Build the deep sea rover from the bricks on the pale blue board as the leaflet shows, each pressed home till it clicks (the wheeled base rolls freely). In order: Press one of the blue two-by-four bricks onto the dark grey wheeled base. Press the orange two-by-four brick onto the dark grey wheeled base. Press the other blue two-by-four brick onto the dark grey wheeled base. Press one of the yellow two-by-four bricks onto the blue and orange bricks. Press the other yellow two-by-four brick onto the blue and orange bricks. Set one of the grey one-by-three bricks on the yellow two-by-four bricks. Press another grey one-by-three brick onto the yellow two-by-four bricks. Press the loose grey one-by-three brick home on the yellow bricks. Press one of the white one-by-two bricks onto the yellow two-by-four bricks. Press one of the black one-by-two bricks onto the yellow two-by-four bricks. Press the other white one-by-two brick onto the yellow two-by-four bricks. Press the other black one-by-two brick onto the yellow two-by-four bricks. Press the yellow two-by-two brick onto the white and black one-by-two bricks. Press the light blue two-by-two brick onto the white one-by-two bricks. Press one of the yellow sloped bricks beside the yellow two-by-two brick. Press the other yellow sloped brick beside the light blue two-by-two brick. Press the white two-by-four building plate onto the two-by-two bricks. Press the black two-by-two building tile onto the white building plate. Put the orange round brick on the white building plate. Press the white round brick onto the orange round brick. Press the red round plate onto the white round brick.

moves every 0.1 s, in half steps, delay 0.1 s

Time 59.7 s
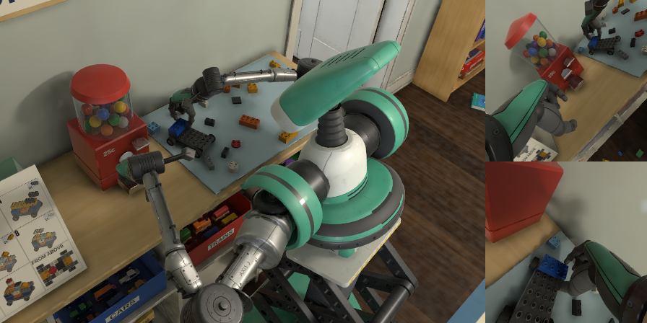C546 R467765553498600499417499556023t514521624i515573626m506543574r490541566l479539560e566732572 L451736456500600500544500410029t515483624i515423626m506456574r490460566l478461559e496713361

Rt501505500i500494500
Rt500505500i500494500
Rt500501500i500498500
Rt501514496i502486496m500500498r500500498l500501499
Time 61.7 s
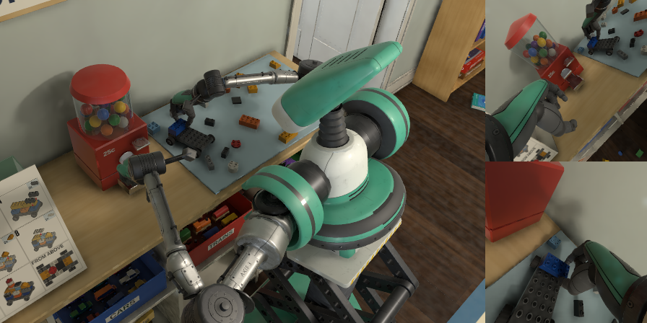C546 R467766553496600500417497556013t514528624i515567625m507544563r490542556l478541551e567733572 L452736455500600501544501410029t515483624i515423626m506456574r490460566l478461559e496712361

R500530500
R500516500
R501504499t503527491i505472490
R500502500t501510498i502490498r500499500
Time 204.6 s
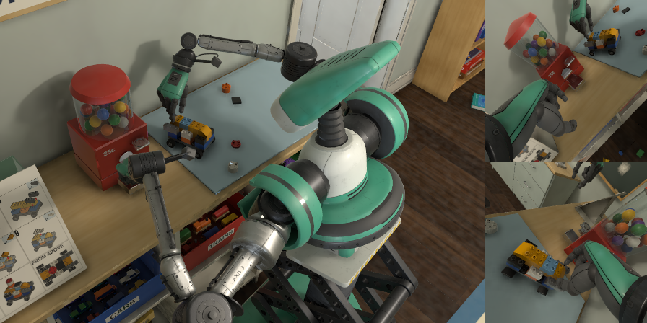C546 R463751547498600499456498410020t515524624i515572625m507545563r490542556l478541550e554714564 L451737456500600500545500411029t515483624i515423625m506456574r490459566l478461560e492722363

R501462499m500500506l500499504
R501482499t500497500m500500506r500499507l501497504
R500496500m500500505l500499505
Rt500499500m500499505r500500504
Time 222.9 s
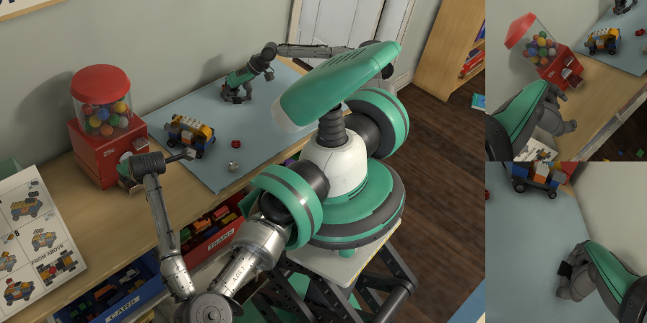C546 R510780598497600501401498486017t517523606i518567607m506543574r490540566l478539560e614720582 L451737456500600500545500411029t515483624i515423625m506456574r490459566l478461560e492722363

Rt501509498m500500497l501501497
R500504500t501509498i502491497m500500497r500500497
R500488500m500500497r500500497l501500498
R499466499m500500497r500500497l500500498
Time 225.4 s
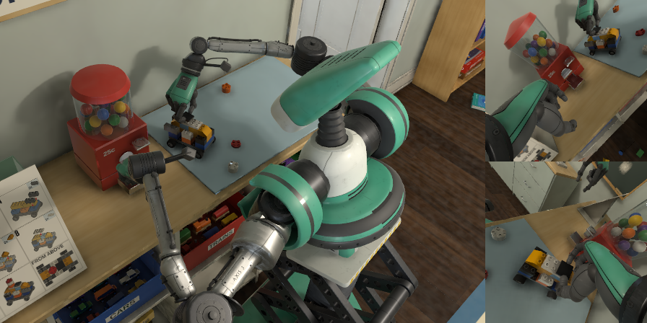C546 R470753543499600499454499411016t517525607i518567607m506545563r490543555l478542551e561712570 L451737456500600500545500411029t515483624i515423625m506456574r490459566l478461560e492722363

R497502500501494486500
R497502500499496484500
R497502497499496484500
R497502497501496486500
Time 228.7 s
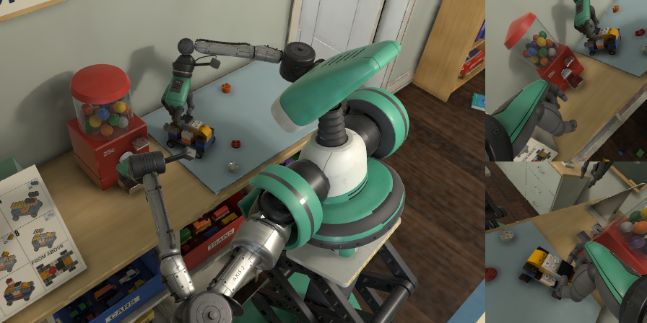C546 R470755543514599499458505409016t517525607i518567608m506545563r490543555l478542551e552713563 L451737456500600500545500411029t515483624i515423625m506456574r490459566l478461560e492722363

hold
hold
hold
hold
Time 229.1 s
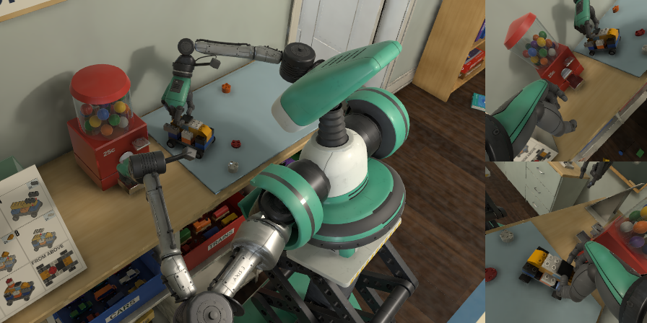C546 R470755543514599499458505409016t517525606i518568607m506545563r490543555l478542551e552713563 L451737456500600500545500411029t515483624i515423625m506456574r490459566l478461560e492721363

hold
R501504499t500510496i502488496r500500501
R500498500
R500496500t500504499i500496499r500499500
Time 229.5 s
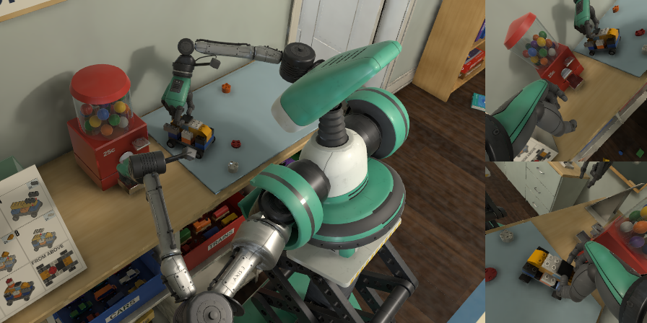C546 R470755543514599499458505409016t517525606i518567607m506545563r490543556l478542551e552713563 L451737456500600500545500411029t515483624i515423625m506456574r490459566l478461560e492722363

R500494500t500499500i500501500r500500499
R501488499t500498499i500502499
R501484499t500497500i500503500
R500486500t499497500i499504500m500499502r500500501l500499501e499486499
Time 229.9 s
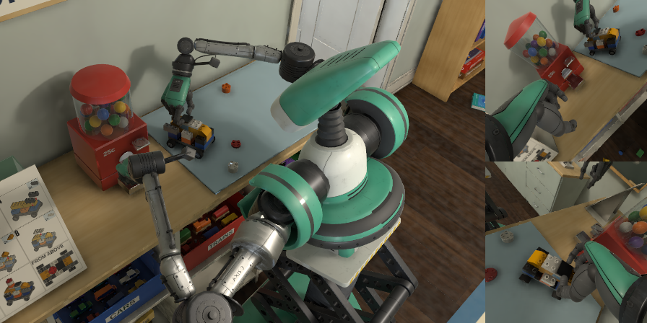C546 R470754543514599499458505409017t517524606i518568608m506545563r490543556l478542551e552713563 L451737456500600500545500411029t515483624i515423625m506456574r490459566l478461560e492722363

R500488500501500501500t500503500i499497500m500498511r500497511l501497509
R501492501501502510500t501505500i500495500
R504496502499504517500t501505500
R507502502499506523500t501503500i501495500r500500502
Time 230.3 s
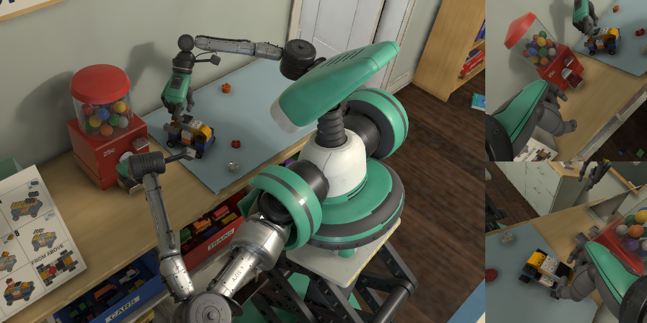C546 R470752542512599500458505409015t517525606i517567608m507543572r490540564l478539557e553711564 L451737456500600500545500411029t515483624i515423625m506456574r490459566l478461560e492722363

R506504500500506521500t500502500i500495500
R503502500499504514500t500502500i500495500
Rt500503500i501495500
R500500500t500503500i501495500
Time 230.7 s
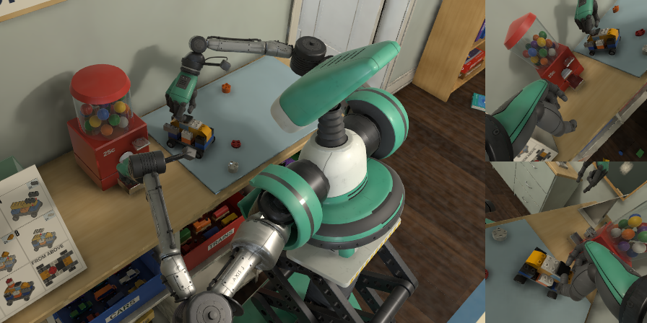C546 R470752543498600499454498411008t517529606i518561608m507543574r490540566l479539559e561712570 L451737456500600500545500411029t515483624i515423625m506456574r490459566l478461560e492722363

Rt500504500
Rt500504500
Rt500504500i500499500
Rt500504500
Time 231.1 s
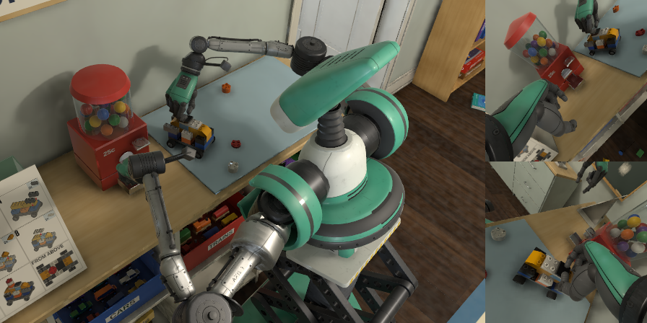C546 R470752543498600499454498411002t517534607i519557608m507543574r490540566l479539559e561712570 L451737456500600500545500411029t515483624i515423625m506456574r490459566l478461560e492722363

Rt500503500
R500502500t500500499i500498499
R500506500t501503497i501494497m500500498r500500498l500500498
R500510500500498500500t500499500i500499500m500500501r501500500l501500500
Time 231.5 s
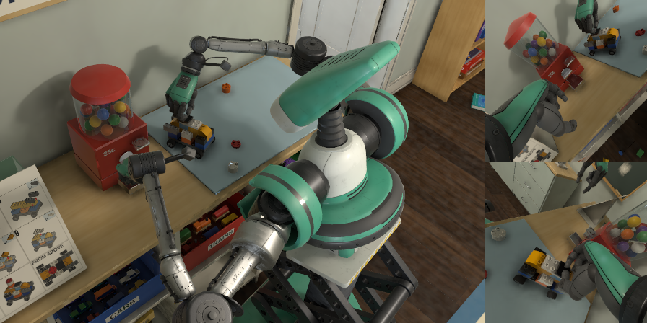C546 R470752543498600499454498411000t517537607i519556608m507543574r490540566l479539559e561712570 L451737456500600500545500411029t515483624i515423625m506456574r490459566l478461560e492722363

R500512500t500503499i500498499m500500499r500500499l500500499
R500514500t499500502i499503502m500500501r500500501l500500501
R500516500t500501501l500500501
R500520500i499504503
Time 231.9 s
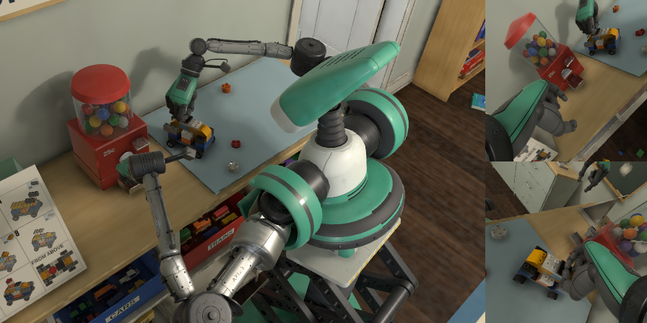C546 R470754543498600499455498411000t517538605i519553606m507543573r490540565l478539559e561714570 L451737456500600500545500411029t515483624i515423625m506456574r490459566l478461560e492722363

R500522500t500499501
R500524500i499505503
R500524500t500499502i499505504
Rt500498503
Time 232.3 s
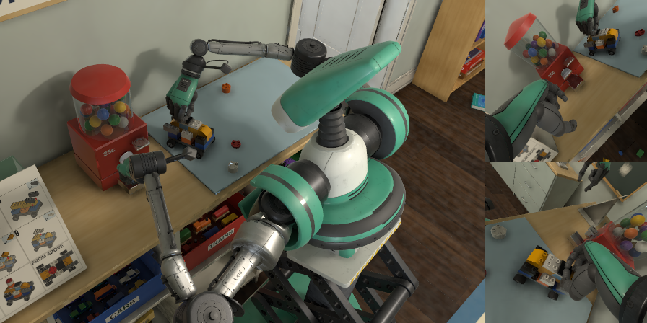C546 R470755543497600499455498411000t517539605i519554605m507543574r490540566l479539560e561714570 L452737456500600500545500411029t515483624i515423625m506456574r490459566l478461560e492722363

Rt500499501i499502502
Rt501502500i500500501m500500498r500500498l500500498
R499518501t501504499i500497500m500500497r500500497l501500497
R499510501t501505499m500500497
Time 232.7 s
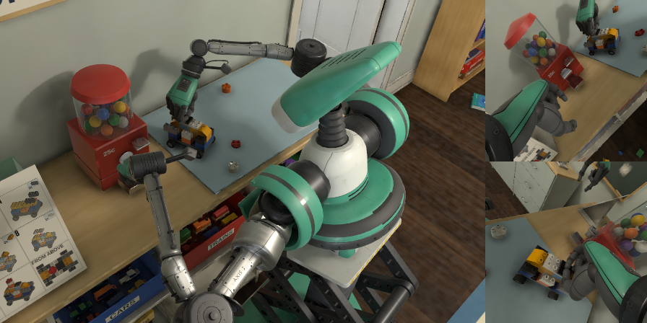C546 R470755543497600499455498411000t518539604i519554604m507543573r490540566l479539559e561714570 L452737456500600500545500411029t515483624i515423625m506456574r490459566l478461560e492722363

R500500503i500497500m500500497r500500497l501501497
R500492503501500499500m500500497r500500497
R501486501t500502500i500498501m500500497l500500498
R500478500t499497502i499504503m499501504r500500502l500499504e500482497
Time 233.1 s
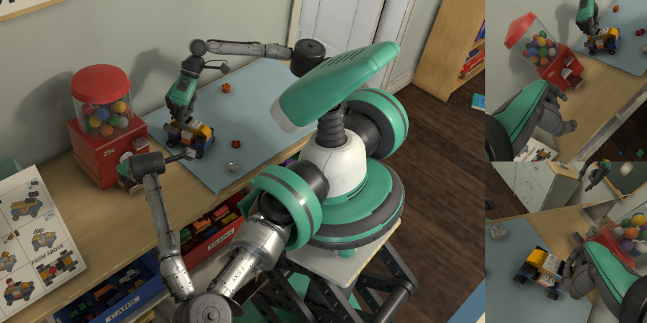C546 R470755543498600499455499411000t518541604i519552605m507543569r490540562l479540555e561714570 L451737456500600500545500411029t515483624i515423625m506456574r490459566l478461560e492722363

R501476499t500492502i499509502m499502504r500499503
R500476500t500488501i498514501m500501504
R500478500t499483500i498516500m500500502r500500502
R500480500t498484501i498516500
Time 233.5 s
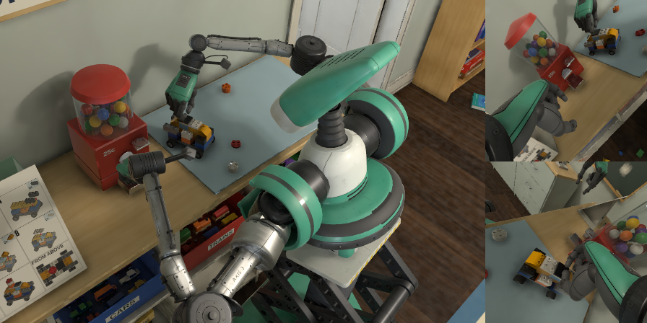C546 R470750543498600499455499411004t518534606i518561607m506545572r490539564l479539559e561711570 L451737456500600500545500411029t515483624i515423625m506456574r490459566l478461560e492722363

R500482500
R501482499t498494500m500499501r500501501
R501482499
R501482499t501499499
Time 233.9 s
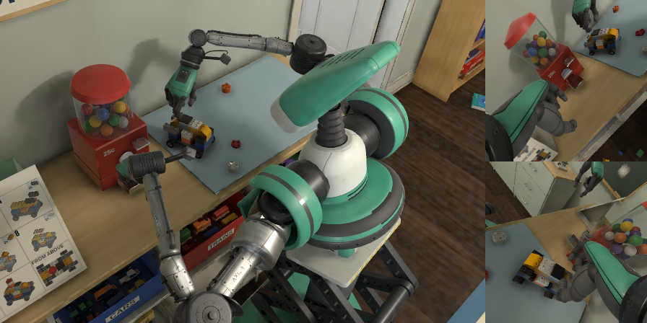C546 R470746543498600499455499411027t515518607i516576608m506544574r490540565l479539559e561709569 L451737456500600500545500411029t515483624i515423625m506456574r490459566l478461560e492722363

R500484500t501500500
Rt501500500
hold
hold
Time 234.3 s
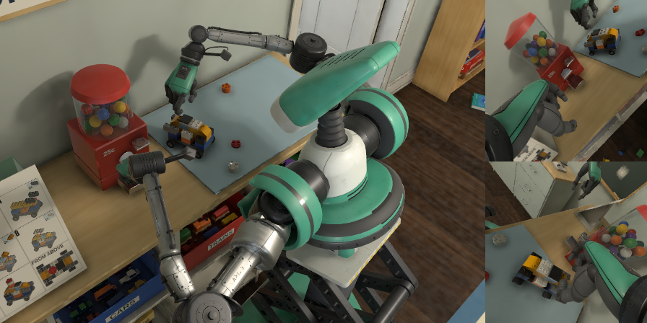C546 R470743543498600499455499411028t516518606i516577608m506543574r490540566l479539559e560709569 L451737456500600500545500411029t515483624i515423625m506456574r490459566l478461560e492722363

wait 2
Rt500499501i500501502
Rt501495508i498507510
Rt502486515i498518516
Rt499477515i499523513
Rt498477508i501517506
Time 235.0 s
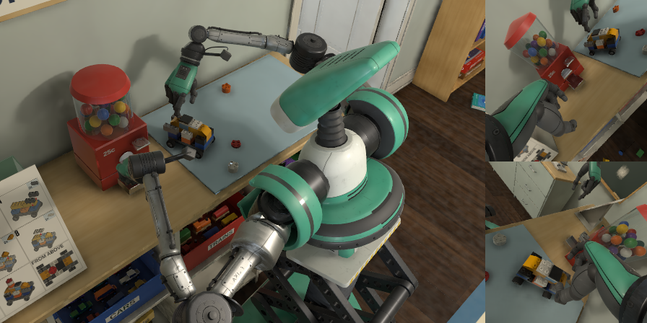C546 R470744543498600499455499411044t518508618i514591622m506543574r490540566l479539559e560709569 L451737456500600500545500411029t515483624i515423625m506456574r490459566l478461560e492722363

Rt498485502
Rt500494500i501504499
Rt499497500
hold
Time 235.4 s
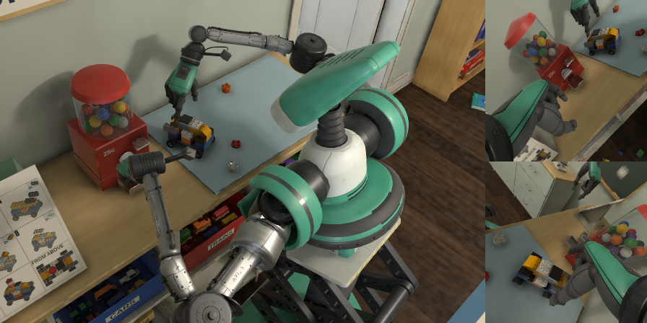C546 R470744543498600499455499411069t516489623i515604624m506543574r490540566l479539559e560709569 L451737456500600500545500411029t515483624i515423625m506456574r490459566l478461560e492722363

hold
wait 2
R508502517500504500500t500504501i499488502
R518504538500508500500t500510501i499483502
R534508567500512500500t500513501i500482501e543502526
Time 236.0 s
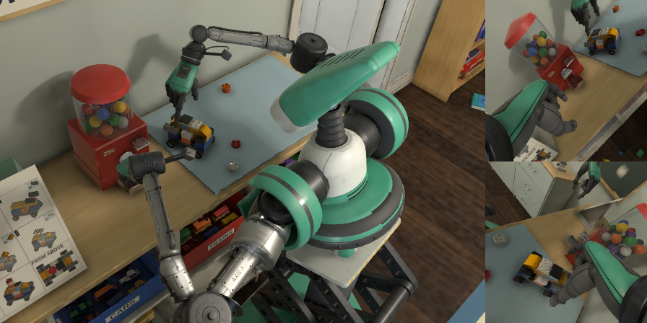C546 R471744546498600499453499412062t515492624i515595625m506543574r490540566l479539559e562709570 L451737456500600500545500411029t515483624i515423625m506456574r490459566l478461560e492722363

R542510588500514500500t500513500i500487500e552500528
R550512606500518500500t500512500i500488500
R554514613500520500500t500513500i500494500
R557516619500522500500t500503500i500499500
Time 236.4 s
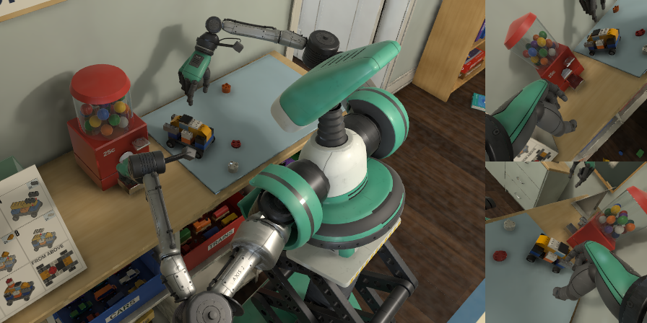C546 R479746564498600500444499417041t515506624i515580625m506543574r490540566l479539559e571710575 L451737456500600500545500411029t515483624i515423625m506456574r490459566l478461560e492722363

R555514620500520500500t501510500i501490499m500500499r500500499l500500499e549508518
R555516620501520499500t500501500i500498500m500501500r500500501l500501500e539504513
R557514619501520499500t500504500r500500501l500500501e531504510
R557520616501522499500t500504500i500498500r500500501l500500501e527508508
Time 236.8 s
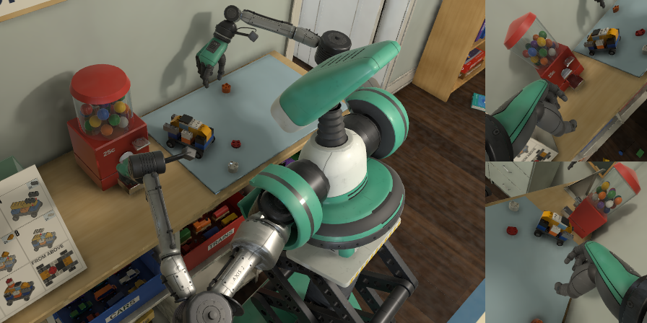C546 R492750591498600500431499427032t515514624i515576625m506544574r490540566l479539559e582713580 L451737456500600500545500411029t515483624i515423625m506456574r490459566l478461560e492722363

R551526610500520500500t501516498i502485498m500500498r500500498l500500498e515510505
R541548587500516500500t500501500i500499500m500499500r499500500l500500499
R528564561500510500500i500506501
R515564532501506499500i499510501m500500501r500500501l500500501
